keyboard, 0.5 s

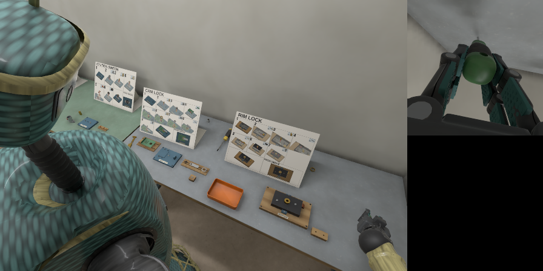R 651 859 353, 57 58 58, -71 0 70, 31. Base. Camera 976, -2 71 71, 100 3 0

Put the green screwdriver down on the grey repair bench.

> a13 f43 s13 x9
